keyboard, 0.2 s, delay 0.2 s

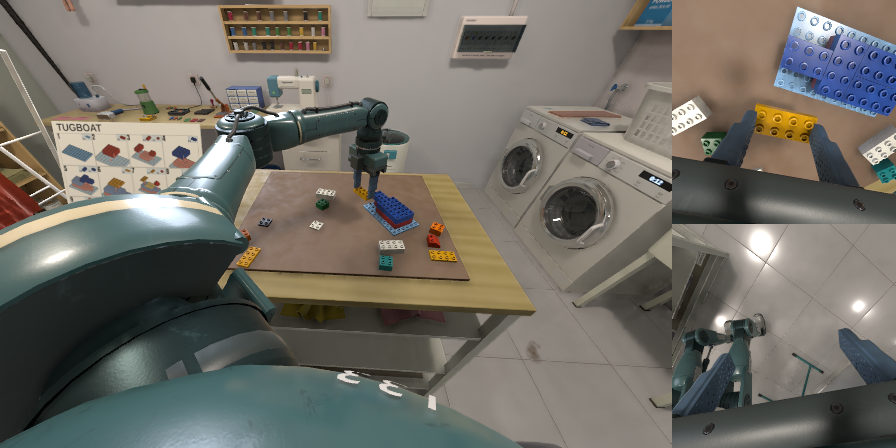R 485 229 -183, 0 100 0, 71 0 -71, 110. L 84 362 573, -1 100 -1, 54 0 -84, 57. Base. Head 45 41. Camera 458, 0 66 75, 100 0 0

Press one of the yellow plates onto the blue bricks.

L> d39 r2 s4 e2 x10
